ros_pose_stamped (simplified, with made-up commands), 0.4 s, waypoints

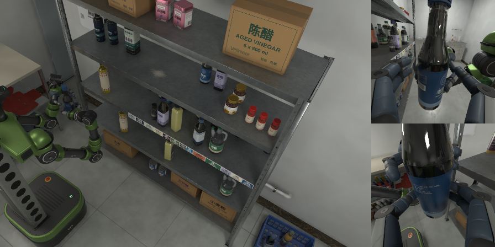R 411 -74 1023, 43 85 -31, 89 -45 0, 55, tips 0 -37 145, 12 35 147, -12 35 146. L 416 -50 1070, -12 -99 0, -99 12 0, 85, tips 0 51 145, 12 -51 147, -12 -51 147. Base. Camera -385 -1367 2442, 59 31 -74, 54 -84 8
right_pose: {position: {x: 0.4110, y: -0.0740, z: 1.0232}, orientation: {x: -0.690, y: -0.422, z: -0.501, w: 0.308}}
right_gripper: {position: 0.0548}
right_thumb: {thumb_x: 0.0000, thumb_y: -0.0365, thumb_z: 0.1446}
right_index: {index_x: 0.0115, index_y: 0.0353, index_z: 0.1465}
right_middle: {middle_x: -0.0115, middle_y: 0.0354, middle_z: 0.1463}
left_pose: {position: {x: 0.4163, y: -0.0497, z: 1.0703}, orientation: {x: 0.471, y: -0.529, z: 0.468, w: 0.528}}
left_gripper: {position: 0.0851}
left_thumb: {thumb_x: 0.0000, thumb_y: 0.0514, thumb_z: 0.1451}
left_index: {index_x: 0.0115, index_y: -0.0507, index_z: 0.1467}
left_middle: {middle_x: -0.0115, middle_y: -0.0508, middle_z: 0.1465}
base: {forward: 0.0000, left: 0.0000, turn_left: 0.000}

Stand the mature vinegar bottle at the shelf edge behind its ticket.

right_pose: {position: {x: 0.4106, y: -0.0742, z: 1.0245}, orientation: {x: -0.690, y: -0.422, z: -0.501, w: 0.308}}
right_gripper: {position: 0.0400}
right_thumb: {thumb_x: 0.0000, thumb_y: 0.0020, thumb_z: 0.1298}
right_index: {index_x: 0.0115, index_y: 0.0003, index_z: 0.1350}
right_middle: {middle_x: -0.0115, middle_y: 0.0014, middle_z: 0.1353}
left_pose: {position: {x: 0.4149, y: -0.0591, z: 1.0708}, orientation: {x: 0.471, y: -0.528, z: 0.469, w: 0.528}}
left_gripper: {position: 0.0852}
left_thumb: {thumb_x: 0.0000, thumb_y: 0.0517, thumb_z: 0.1451}
left_index: {index_x: 0.0115, index_y: -0.0510, index_z: 0.1466}
left_middle: {middle_x: -0.0115, middle_y: -0.0511, middle_z: 0.1465}
base: {forward: 0.0001, left: -0.0001, turn_left: 0.000}
